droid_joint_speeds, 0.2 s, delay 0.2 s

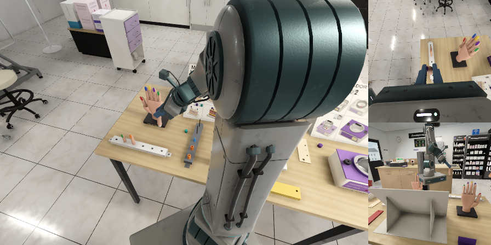R joints 66 -1 46 134 61 46 66, 462 2 306, 47 49 -73, 75 -66 4, 14. Torso joints 591. Base. Head -25 47. Camera -5 117 762, 61 -29 -73, -42 -91 0

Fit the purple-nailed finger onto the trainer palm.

[0.31, -0.12, -0.51, 0.08, -0.31, 0.53, -0.41, 1.00, 0.000, 0.000, 0.000, 0.00, 0.00, 0.00]
